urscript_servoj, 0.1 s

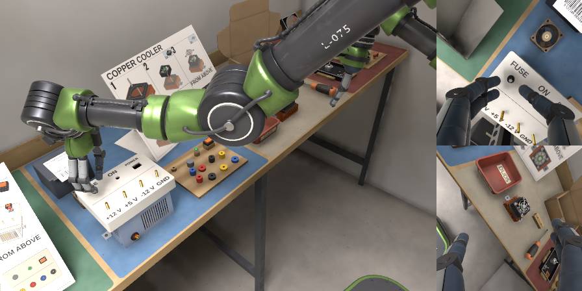R joints -14 -3 117 20 -113 31, 491 -79 185, 57 14 -81, 80 -30 51, 126, tips 0 -75 146, 12 74 147, -12 74 147. L joints 44 39 54 33 -91 92, 554 617 152, -7 10 -99, 71 -70 -12, 29, tips 0 24 146, 12 -22 147, -12 -22 146. Torso joints 793. Base. Camera -107 679 703, 66 -41 -63, -57 -82 -7
servoj([-0.2508, -0.0481, 2.0346, 0.3480, -1.9638, 0.5466]) # right
rq_move(0) # right
set_thumb([0.000, -0.075, 0.146]) # right
set_index([0.012, 0.074, 0.147]) # right
set_middle([-0.012, 0.074, 0.147]) # right
servoj([0.7685, 0.6771, 0.9379, 0.5797, -1.5800, 1.6003]) # left
rq_move(197) # left
set_thumb([0.000, 0.024, 0.146]) # left
set_index([0.012, -0.022, 0.147]) # left
set_middle([-0.012, -0.022, 0.146]) # left
set_torso([0.793])
set_base([0.000, 0.000, 0.0000])

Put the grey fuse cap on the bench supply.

servoj([-0.2499, -0.0481, 2.0345, 0.3484, -1.9641, 0.5458]) # right
servoj([0.7336, 0.6195, 1.0713, 0.5856, -1.6119, 1.6951]) # left
rq_move(196) # left
set_index([0.012, -0.023, 0.146]) # left
set_base([0.000, 0.000, -0.0001])
